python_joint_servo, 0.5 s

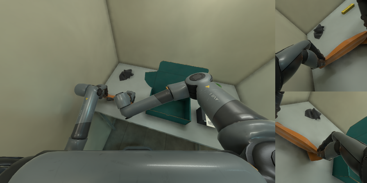R joints 69 23 -101 105 32 -88 128, 467 66 81, 0 0 -100, 95 -30 0, 0, tips 17 39 124, 24 50 125, 6 49 125, -13 48 121. L joints -3 14 -5 113 19 -71 -7, 523 252 80, 0 -1 -100, -96 28 -1, 0, tips 17 -37 124, 24 -50 125, 6 -49 124, -13 -48 121. Torso joints 759. Base. Head 0 54. Camera 123 0 684, 58 0 -81, 0 -100 0
right.servo_j([1.213, 0.396, -1.756, 1.827, 0.557, -1.540, 2.232])
right.gripper.move(0.000)
right.move_thumb(0.017, 0.039, 0.124)
right.move_index(0.024, 0.050, 0.125)
right.move_middle(0.006, 0.049, 0.125)
right.move_ring(-0.013, 0.048, 0.121)
left.servo_j([-0.046, 0.239, -0.093, 1.964, 0.329, -1.239, -0.115])
left.gripper.move(0.000)
left.move_thumb(0.017, -0.037, 0.124)
left.move_index(0.024, -0.050, 0.125)
left.move_middle(0.006, -0.049, 0.124)
left.move_ring(-0.013, -0.048, 0.121)
torso.move(0.759)
base.move(0.000, 0.000, 0.000)
head.move(0.001, 0.949)

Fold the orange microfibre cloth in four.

right.servo_j([1.156, 0.334, -1.804, 1.798, 0.502, -1.558, 2.289])
right.move_thumb(0.022, 0.074, 0.105)
right.move_index(0.022, 0.029, 0.114)
right.move_middle(0.006, 0.038, 0.119)
right.move_ring(-0.012, 0.048, 0.121)
left.servo_j([-0.152, 0.238, -0.094, 1.983, 0.336, -1.162, -0.157])
left.move_thumb(0.022, -0.074, 0.105)
left.move_index(0.022, -0.028, 0.114)
left.move_middle(0.006, -0.039, 0.119)
left.move_ring(-0.012, -0.047, 0.120)
